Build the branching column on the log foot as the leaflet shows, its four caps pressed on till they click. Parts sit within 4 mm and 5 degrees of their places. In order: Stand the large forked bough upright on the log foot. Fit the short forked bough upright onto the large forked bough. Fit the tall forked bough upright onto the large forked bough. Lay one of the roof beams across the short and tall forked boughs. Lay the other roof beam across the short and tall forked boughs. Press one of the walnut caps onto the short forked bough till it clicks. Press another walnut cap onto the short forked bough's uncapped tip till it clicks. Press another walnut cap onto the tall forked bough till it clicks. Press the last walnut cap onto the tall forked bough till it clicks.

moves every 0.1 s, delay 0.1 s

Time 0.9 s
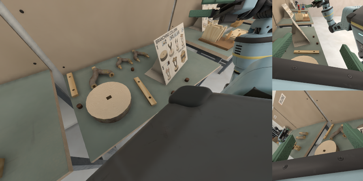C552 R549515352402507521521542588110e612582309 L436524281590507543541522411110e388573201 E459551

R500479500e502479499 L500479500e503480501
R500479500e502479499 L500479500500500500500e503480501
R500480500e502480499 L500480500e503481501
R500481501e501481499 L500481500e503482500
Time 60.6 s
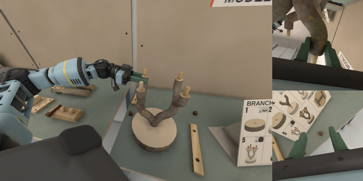C537 R635550245547572550573501431052e617560159 L514550343597514478522500598032e390545325 E541536

R478524527498496501500 L487498503
R474528531498495501504 L474496507502500500500
R470530534499494501500 L472497509509504503500
R470531534499495501504 L478500510516508507500
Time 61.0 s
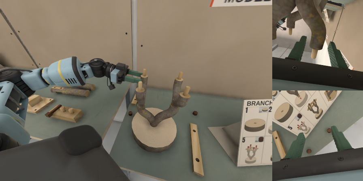C537 R624562258542575552578500437060e617566169 L505550345596517477525495597050e385545321 E541536

R471532535498495501500 L486502512521509510500
R470532536498494501504 L492503512523510511500
R469532535499494501500 L493503511523511511500
R469532535499494501504 L493504511523511511500
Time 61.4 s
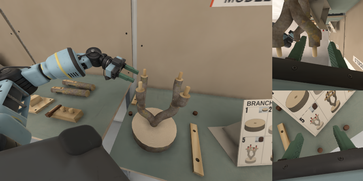C537 R611576274536576553583500444068e614574183 L500551351587540472541469586050e389544324 E541536

R470532534498494501500 L493503512523510511500
R470532534498494501503 L492503513523510511500
R470531535499495501500 L492502513523511511500
R470531535499495501500 L492503513523511511500
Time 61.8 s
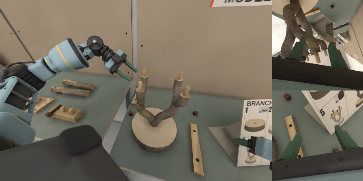C537 R598590289531579554587500451075e608582197 L497552356575562477560451563050e395542328 E541536

R470531534499494501500 L492502513523510510500
R470531533498494501500 L492502514523510510500e508492504
R473528530498495501500 L492501514523510511500e508491504
R477524526499496500500 L492502515523510511500
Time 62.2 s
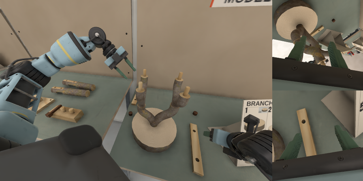C537 R585604304525581554591500458075e600587209 L493553363561579492576444533050e398539330 E541536

R482519520500497500500 L492502514523511511500
R487513515500497501500 L492500515523511511500
R493507508 L492499515523510511500
L493500515523510510500
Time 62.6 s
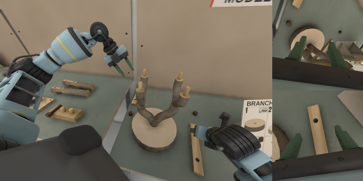C537 R579610311522581554592500462075e596589214 L490553369548587513588452500050e400538331 E541536

R500500500 L493500515523510510500
L492499516523510511500
L493498516522510511500
L493498516522510510500
